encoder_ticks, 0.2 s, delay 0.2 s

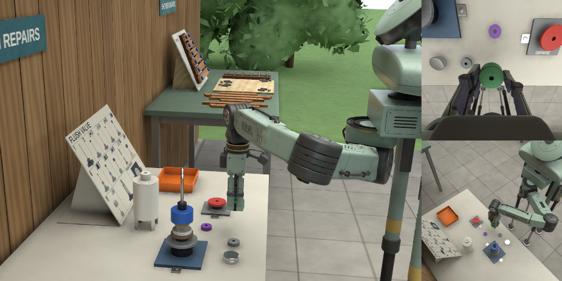R joints -66 105 78 130 -109 -89 -65, 575 -9 99, 0 0 -100, 0 -100 0, 46. Torso joints 602. Base. Camera 496 1372 691, 11 -95 -29, -99 -12 2
1292,3241,2938,3533,808,1032,1305,46,602,0,0,2048

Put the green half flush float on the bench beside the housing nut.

1308,3195,3049,3574,918,1093,1267,36,603,0,0,2048
